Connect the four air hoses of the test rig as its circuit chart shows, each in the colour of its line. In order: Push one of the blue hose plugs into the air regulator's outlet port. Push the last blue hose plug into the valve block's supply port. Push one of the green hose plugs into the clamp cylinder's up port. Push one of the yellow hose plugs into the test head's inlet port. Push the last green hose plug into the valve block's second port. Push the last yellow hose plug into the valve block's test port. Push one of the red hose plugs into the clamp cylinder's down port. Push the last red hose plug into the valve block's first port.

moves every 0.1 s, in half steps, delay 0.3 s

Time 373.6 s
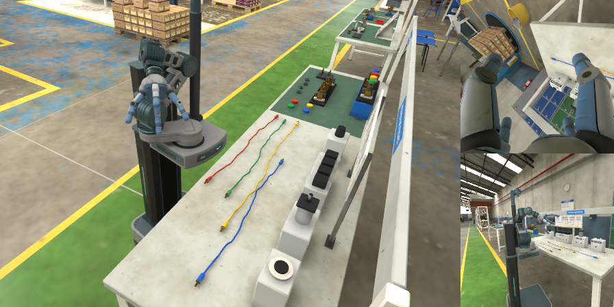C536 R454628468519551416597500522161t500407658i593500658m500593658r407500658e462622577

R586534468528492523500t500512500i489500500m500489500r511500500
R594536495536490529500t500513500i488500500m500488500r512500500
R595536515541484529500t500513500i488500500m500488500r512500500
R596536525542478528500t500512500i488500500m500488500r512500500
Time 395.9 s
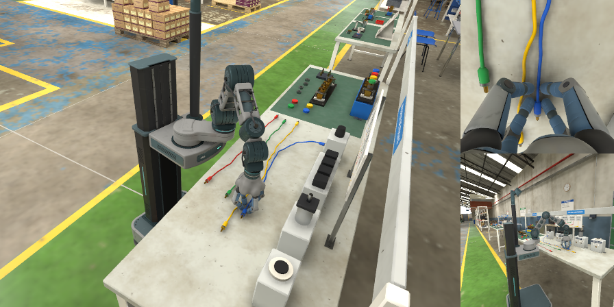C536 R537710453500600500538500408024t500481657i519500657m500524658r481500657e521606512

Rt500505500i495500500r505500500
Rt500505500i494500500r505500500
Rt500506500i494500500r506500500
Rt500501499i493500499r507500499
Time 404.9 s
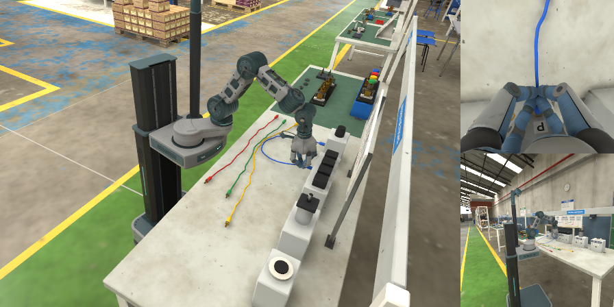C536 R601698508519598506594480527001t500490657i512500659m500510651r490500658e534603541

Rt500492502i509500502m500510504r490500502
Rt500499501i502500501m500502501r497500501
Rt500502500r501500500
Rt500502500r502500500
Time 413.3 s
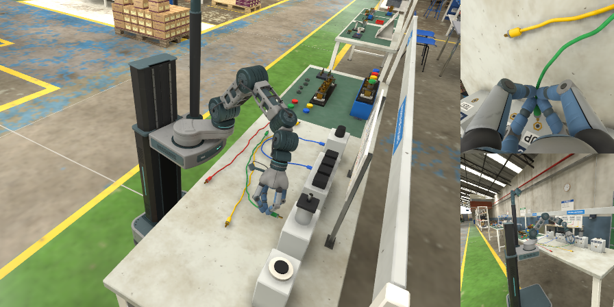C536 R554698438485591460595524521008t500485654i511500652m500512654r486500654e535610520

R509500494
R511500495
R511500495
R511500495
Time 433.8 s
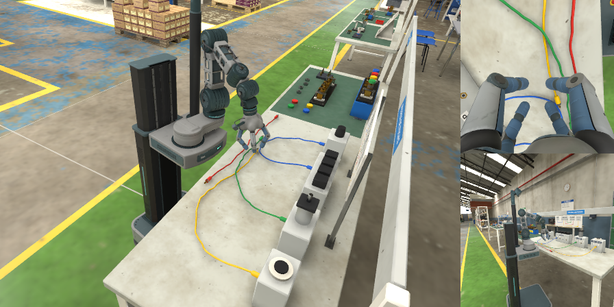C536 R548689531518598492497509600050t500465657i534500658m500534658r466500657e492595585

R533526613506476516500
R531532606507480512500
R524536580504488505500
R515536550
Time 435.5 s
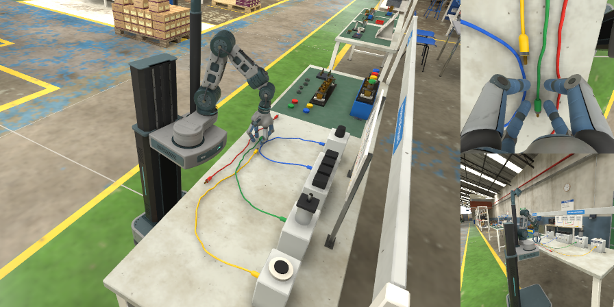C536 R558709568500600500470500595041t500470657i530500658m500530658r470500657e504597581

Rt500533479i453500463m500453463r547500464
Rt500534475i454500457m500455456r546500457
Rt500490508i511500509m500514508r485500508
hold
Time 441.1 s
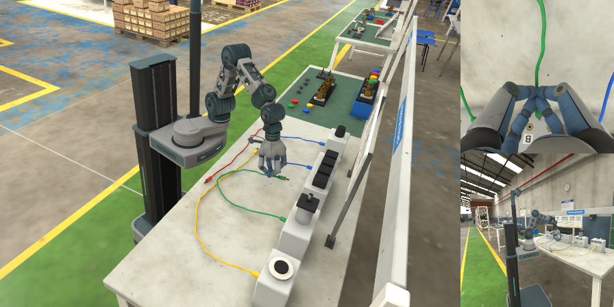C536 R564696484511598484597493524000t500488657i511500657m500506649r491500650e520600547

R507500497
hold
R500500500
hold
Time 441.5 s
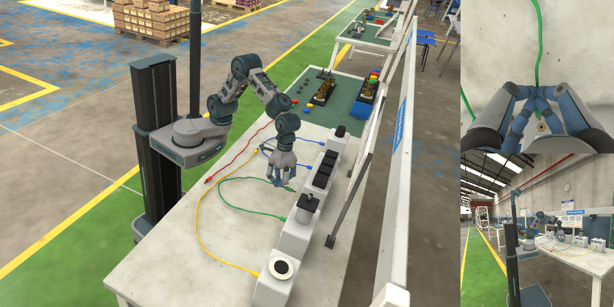C536 R571698475505599486598498517000t500488657i511500657m500506649r491500650e529604537

hold
R507498497499498497500
R512498493498496496500
R513498492498498496500
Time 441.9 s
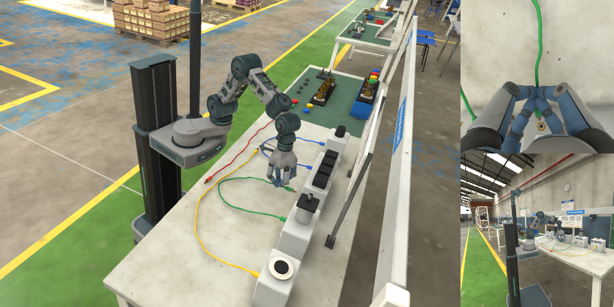C536 R571698475505599486598497517000t500488657i511500657m500506649r491500650e528604537

R513498494498498496500
R512498493
R509500494
R509500494
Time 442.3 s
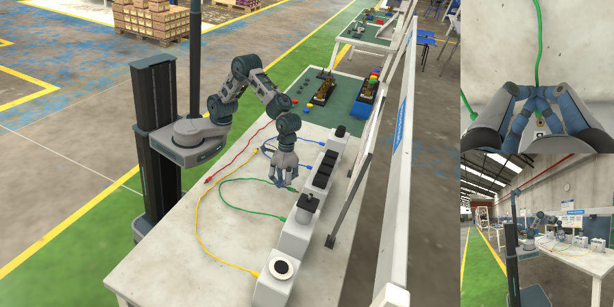C536 R573698473508599485598495519000t500488657i511500657m500506649r491500650e529604536

R511500495
R511500495
R509500497
hold
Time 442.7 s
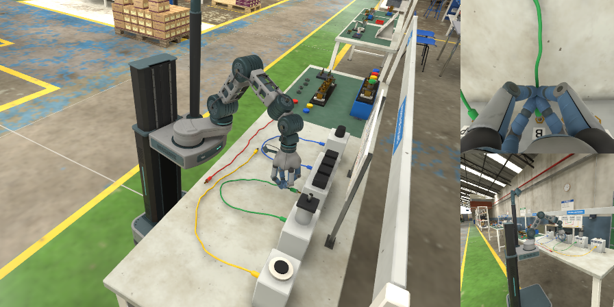C536 R576698472508598484598495520000t500488657i511500657m500506649r491500650e530605535

R504498498
hold
hold
R509500494500494500500
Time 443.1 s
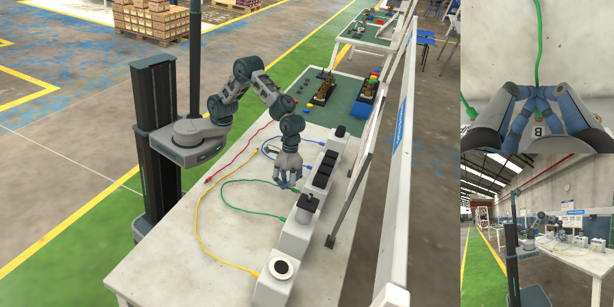C536 R577698472508598484598495520000t500488657i511500657m500506649r491500650e531605534

R514500490502488501500
R516500487502486501500
R519498486500486500500
R519496489
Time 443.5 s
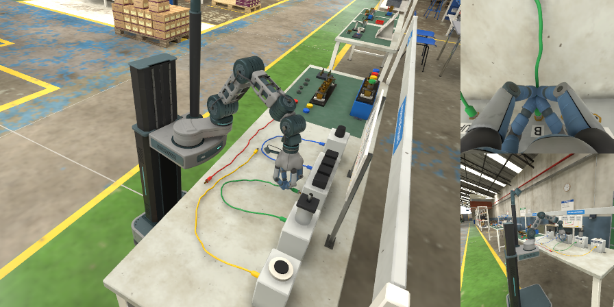C536 R578698471508599485597495523000t500488657i511500657m500506649r491500650e532606533

R521498490498496499500
R524498489
R527496489
R525494490
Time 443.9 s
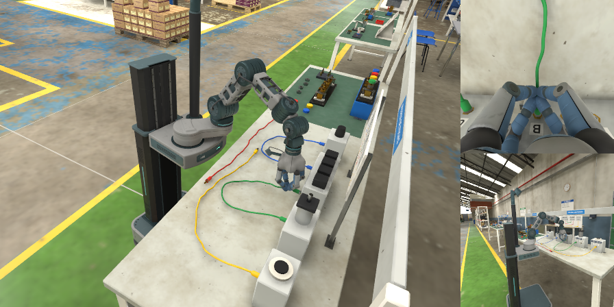C536 R579698470508599487596496528000t500488657i511500657m500506649r491500650e533607531

hold
hold
R524494492
R525496490
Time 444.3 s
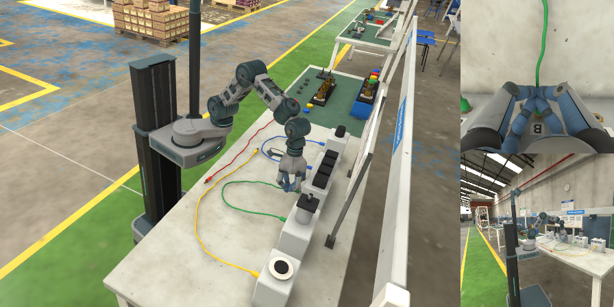C536 R580698469507599487596497528000t500488657i511500657m500506649r491500650e534608529

R527496489
R528496487
hold
R528496487m500466465
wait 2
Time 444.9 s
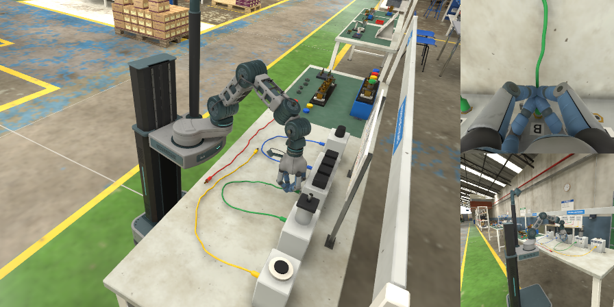C536 R580698469507599488596497528000t500488657i511500657m500506649r490500650e534608529

R514496497
R503496502
R498496503
R498498503
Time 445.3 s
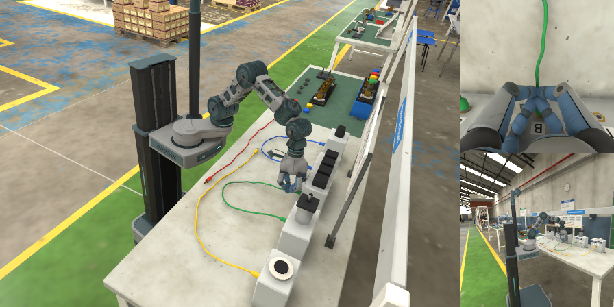C536 R580699468507599487596497528000t500488657i511500657m500506649r490500650e534608529

R499500502
hold
hold
hold
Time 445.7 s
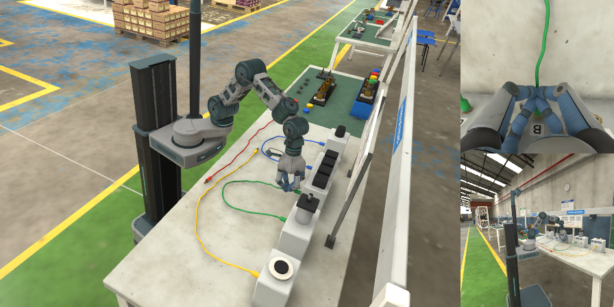C536 R579698469508599486596496529000t500488657i511500657m500506649r490500651e533606531

Rt500539467i449500443m500466466r537500464
Rt500529478i459500461m500475479r528500477
Rt500506493i487500488m500498499r505500497
Rt500488500i512500499m500518507r486500506
Rt500485501i516500501m500519508r483500507
Rt500485502i517500502r482500507
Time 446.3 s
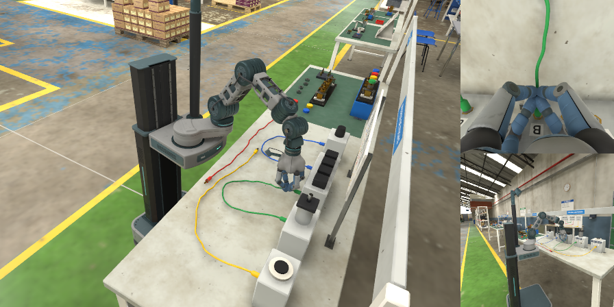C536 R579698469509599486595496529000t500487656i511500657m500507650r490500651e532606531

Rt500493501i515500502r490500503
R498500499t500499501i510500501r498500501
Rt500502500i503500500
Ri497500500m500501500
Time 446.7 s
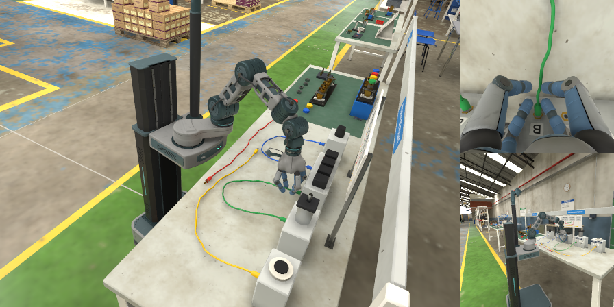C536 R579698469509599486595496529034t500472657i528500657m500525657r472500658e532606531

Ri495500500
hold
Ri497500500
R496496502
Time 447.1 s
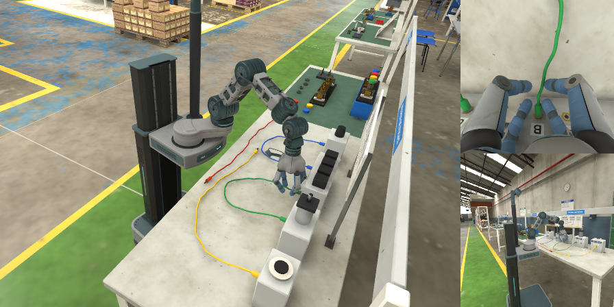C536 R579698469509599486595496529033t500474657i530500657m500526657r473500658e532607531

R481484511i498500500
R463468523498498499500i498500500
R452456536492486490500
R451454545484472480500t500494500i506500500m500506500r494500500
R450460554480464475500t500492500i509500500m500509500r492500499
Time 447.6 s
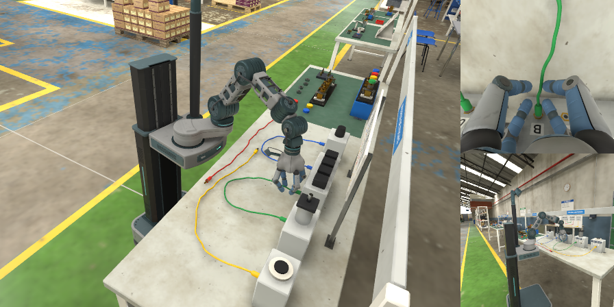C536 R578697470509599486595496530034t500474657i527500658m500526657r473500658e531605532

R450470561478460476500t500493500
R455480564475458479500m500504500r496500500
R459486569476456486500
R464492572479452496500
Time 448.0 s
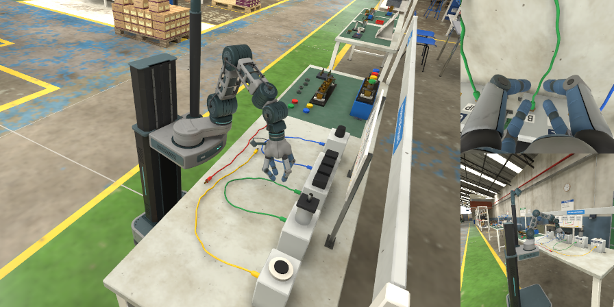C536 R566687480527594478586487550046t500468657i532500658m500532657r468500658e513596554

R468496574482450505500e464498565
R472500575487450513500e466500555
R475502574490452519500
R480506571495452523500
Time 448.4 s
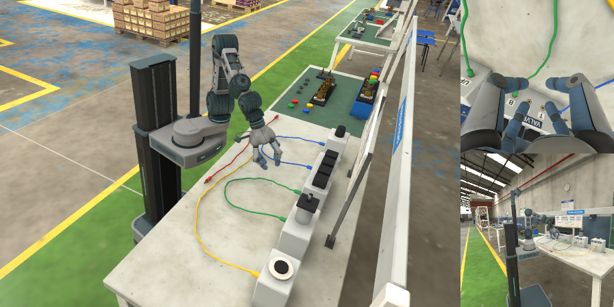C536 R559684495543586474563492578050t500466657i535500658m500534657r465500658e504595571

R483510570497452527500
R484512568500454529500
R486514568502456533500
R492520567504458534500
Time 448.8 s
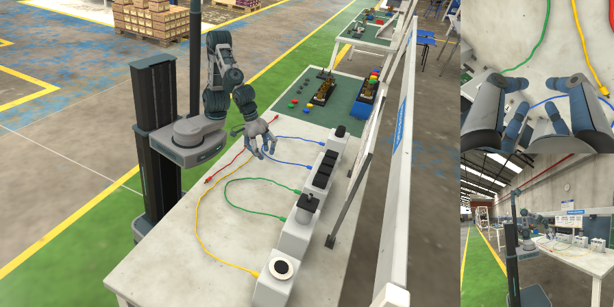C536 R554685510540590481535504594050t500466657i535500658m500534657r465500658e499595578

R493526569504458534500
R494536568504460534500
R494544563505462532500
R498548547503472524500
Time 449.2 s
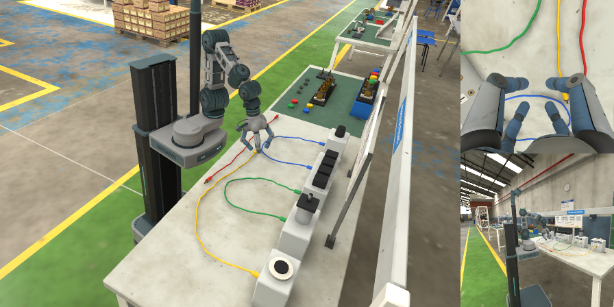C536 R551688525523597493501507600050t500466657i535500658m500534657r465500658e496595581

R498544528503484514500
R498528513
R499510502
hold
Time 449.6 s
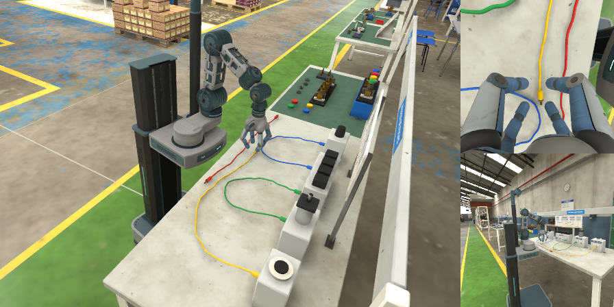C536 R549698538501600499472501596050t500466657i535500658m500534657r465500658e501595576

hold
hold
R500500500
R501514498500498500500t500505500i495500500m500495500r506500500
R502538497500494500500
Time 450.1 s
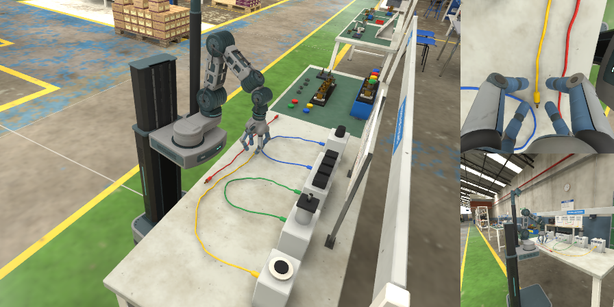C536 R549701539500600500471500596050t500466657i535500658m500534657r465500658e501595576

R502550497500494500500t500505500i495500500m500495500r506500500
R501546498t500505500i495500500m500495500r506500500
R498532499t500503499i494500498m500494498r507500498
Rt500516493i474500488m500475488r526500488
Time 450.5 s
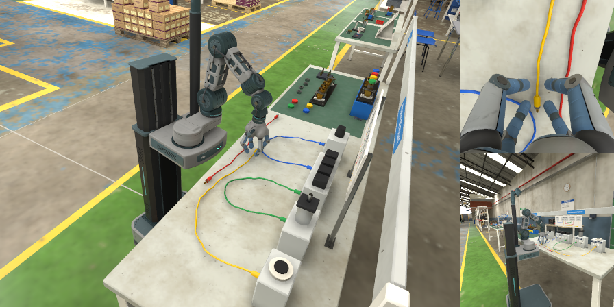C536 R549706539500600500469500595042t500470657i531500658m500531657r470500658e504596574

Rt500508497i488500495m500488495r512500495
Rt500520490i471500483m500472483r528500482
Rt500527482i463500468m500461467r539500466
R500500500t500528480i462500465m500459463r541500462
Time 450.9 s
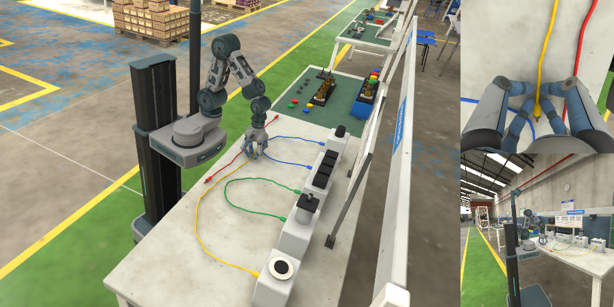C536 R549711539500600500468500595014t500483653i514500652m500515652r486500652e508597571

Rt500522485i467500473m500464471r536500470
Rt500518489i473500480m500470478r530500477
R500498500t500513493i479500486m500476485r524500484
R500494500t500509496i485500491m500482490r518500489
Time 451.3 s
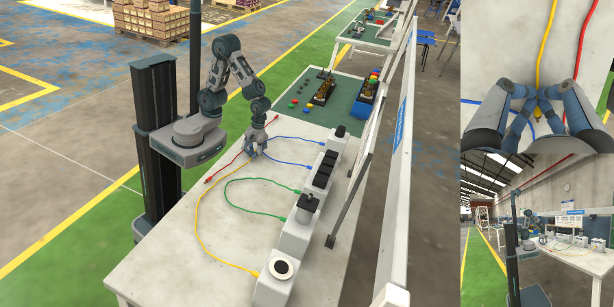C536 R549711539500600500468500595010t500485652i512500651m500514652r487500652e508597571

R500486500i484500491
R500474500t500510495m500481489r519500488
R501466498i483500490
R500476500t500511495m500480489r520500488
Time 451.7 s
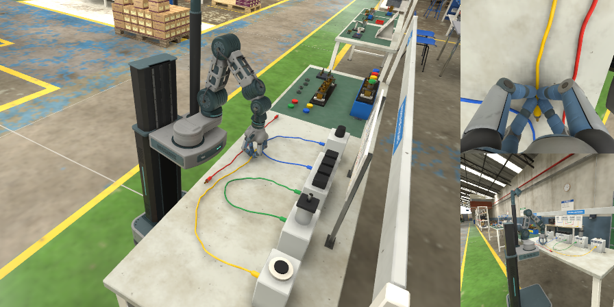C536 R549711539500600500468500595010t500485653i512500651m500514652r487500653e507596571

hold
Rt500511494m500480488
Rt500512494i482500489m500479488r521500487
R499496497
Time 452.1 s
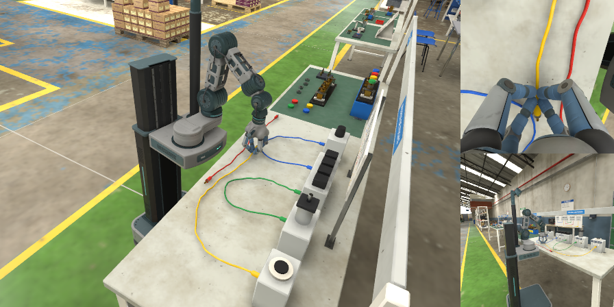C536 R549705539500600500468500595010t500485653i512500652m500514653r487500653e504596573

R504478491501508496500
R509460482499518490500i481500488m500478487
R519456472501532484500t500513493r522500486
R525462462502544479500
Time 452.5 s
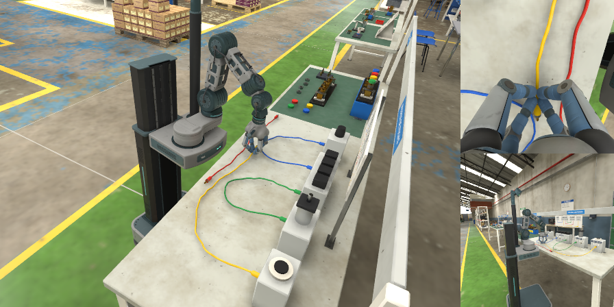C536 R549704538501600500470500596010t500485654i512500653m500514654r487500654e503595574

R530472455502550475500m500478486
R528480458500550474500t500515491i478500485m500475483r525500483
R526486460502550475500t500519488i473500480m500470478r530500477
R529490459505550477500t500523485i468500475m500465473r535500472
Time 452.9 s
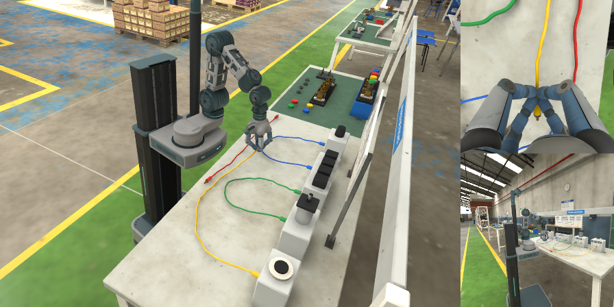C536 R555696530515599498500502600010t500485654i512500653m500514654r487500654e500595575

R532494459509552482500t500526482i464500469m500461467r539500466
R532496459512554489500t500529479i460500463m500457461r542500460
R535498458513554494500t500532475i457500457m500454454r545500453
R536502459515554495500
